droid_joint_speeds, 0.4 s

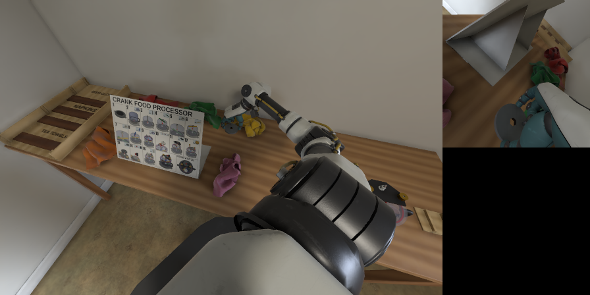R joints 9 56 83 82 -70 -50, 434 -489 92, 0 0 -100, 76 66 0, 41, tips 15 10 125, 15 85 125, 6 45 63, -10 42 56, -22 42 51. Torso joints 456. Base. Head -43 53. Camera 45 -58 690, 44 -41 -80, -68 -73 0

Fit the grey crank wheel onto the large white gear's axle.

[-0.14, 0.02, 0.34, -0.50, 0.30, 1.05, 0.74, 0.000, 0.000, 0.000, 0.000, 0.000, 0.000, 0.000, 0.000, 0.000, 0.000, 0.000, 0.000, 0.000, 0.000, 0.000, 0.000, 0.000, 0.000, 0.000, 0.00, 0.00]
